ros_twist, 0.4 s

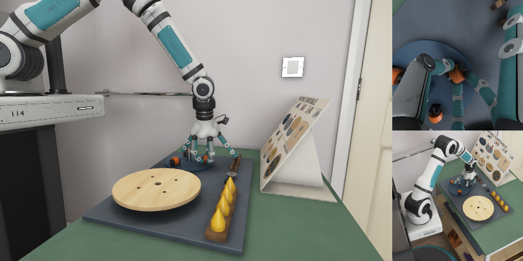R 495 358 46, -2 17 -99, 16 -97 -17, 28, tips 0 -22 146, 100 -32 140, 13 18 147, -13 18 147, -100 -32 140. Base. Camera 793 -312 288, -44 88 -19, 89 45 0

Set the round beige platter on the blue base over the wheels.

twist: {linear: {x: 0.001, y: 0.000, z: 0.043}, angular: {x: 0.00, y: 0.00, z: 0.00}}
gripper: {position: 0.040}
thumb: {thumb_x: 0.000, thumb_y: -0.013, thumb_z: 0.000}
index: {index_x: 0.019, index_y: -0.008, index_z: -0.017}
middle: {middle_x: 0.007, middle_y: 0.012, middle_z: 0.000}
ring: {ring_x: -0.006, ring_y: 0.011, ring_z: 0.000}
little: {little_x: -0.019, little_y: -0.007, little_z: -0.017}
cmd_vel: {linear: {x: 0.000, y: 0.000}, angular: {z: 0.000}}
